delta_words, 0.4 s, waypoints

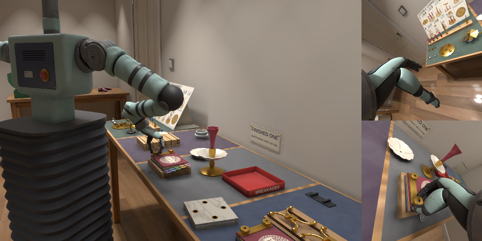R -110 421 1208, 0 100 0, 96 0 -27, 21, tips 13 21 105, 18 56 105, 3 54 105. L -681 183 1726, 0 100 0, -49 0 -87, 81, tips 13 10 103, 18 -89 104, 3 -90 105. Base. Camera 1289, 0 23 97, 100 0 0

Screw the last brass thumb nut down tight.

R right 1 ccw 37 open 8t500496500i500503500m500504500 L right 0 B500500500
